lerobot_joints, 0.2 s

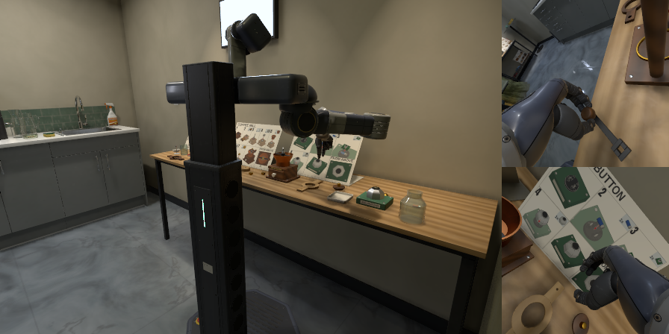R joints 35 84 -88 93 55 -68 54, 568 -99 153, 0 1 -100, 99 16 0, 36, tips 15 21 124, 23 72 126, 6 72 125, -10 40 66, -21 39 60. L joints 45 59 -29 48 -13 -107 91, 471 600 86, 0 0 -100, 56 -83 0, 19, tips 15 -29 124, 23 -63 125, 6 -62 125, -10 -40 59, -21 -40 54. Torso joints 539. Base. Camera -741 -614 473, 78 57 -27, 59 -81 -3
{"right_j1.pos": 35.2, "right_j2.pos": 83.8, "right_j3.pos": -87.9, "right_j4.pos": 93.4, "right_j5.pos": 54.7, "right_j6.pos": -68.2, "right_j7.pos": 53.8, "right_grip.pos": 37, "right_thumb_x.pos": 15.2, "right_thumb_y.pos": 21.4, "right_thumb_z.pos": 124.0, "right_index_x.pos": 23.4, "right_index_y.pos": 71.9, "right_index_z.pos": 125.6, "right_middle_x.pos": 6.5, "right_middle_y.pos": 71.9, "right_middle_z.pos": 125.0, "right_ring_x.pos": -9.9, "right_ring_y.pos": 39.9, "right_ring_z.pos": 66.2, "right_little_x.pos": -21.3, "right_little_y.pos": 39.1, "right_little_z.pos": 59.8, "left_j1.pos": 44.8, "left_j2.pos": 59.3, "left_j3.pos": -29.1, "left_j4.pos": 48.2, "left_j5.pos": -12.5, "left_j6.pos": -106.6, "left_j7.pos": 90.9, "left_grip.pos": 20, "left_thumb_x.pos": 15.3, "left_thumb_y.pos": -28.7, "left_thumb_z.pos": 123.7, "left_index_x.pos": 23.3, "left_index_y.pos": -62.7, "left_index_z.pos": 125.0, "left_middle_x.pos": 5.5, "left_middle_y.pos": -62.2, "left_middle_z.pos": 124.7, "left_ring_x.pos": -9.7, "left_ring_y.pos": -40.2, "left_ring_z.pos": 59.0, "left_little_x.pos": -21.3, "left_little_y.pos": -40.5, "left_little_z.pos": 53.7, "t1.pos": 538.9, "forward.pos": 0.0, "left.pos": 0.0, "turn_left.pos": 0.0}

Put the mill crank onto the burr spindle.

{"right_j1.pos": 35.3, "right_j2.pos": 83.8, "right_j3.pos": -87.9, "right_j4.pos": 93.4, "right_j5.pos": 54.7, "right_j6.pos": -68.2, "right_j7.pos": 53.8, "right_grip.pos": 38, "right_thumb_x.pos": 15.4, "right_thumb_y.pos": 21.1, "right_thumb_z.pos": 124.0, "right_index_x.pos": 23.4, "right_index_y.pos": 72.1, "right_index_z.pos": 125.7, "right_middle_x.pos": 6.4, "right_middle_y.pos": 72.1, "right_middle_z.pos": 125.1, "right_ring_x.pos": -10.0, "right_ring_y.pos": 40.0, "right_ring_z.pos": 66.7, "right_little_x.pos": -21.0, "right_little_y.pos": 39.1, "right_little_z.pos": 59.9, "left_j1.pos": 44.8, "left_j2.pos": 59.7, "left_j3.pos": -29.0, "left_j4.pos": 48.6, "left_j5.pos": -12.6, "left_j6.pos": -107.3, "left_j7.pos": 90.4, "left_grip.pos": 4, "left_thumb_x.pos": 16.3, "left_thumb_y.pos": -43.2, "left_thumb_z.pos": 119.1, "left_index_x.pos": 22.4, "left_index_y.pos": -54.5, "left_index_z.pos": 122.6, "left_middle_x.pos": 5.4, "left_middle_y.pos": -54.8, "left_middle_z.pos": 121.9, "left_ring_x.pos": -9.8, "left_ring_y.pos": -40.6, "left_ring_z.pos": 57.8, "left_little_x.pos": -21.3, "left_little_y.pos": -40.8, "left_little_z.pos": 52.4, "t1.pos": 539.0, "forward.pos": 0.2, "left.pos": 0.0, "turn_left.pos": 0.0}
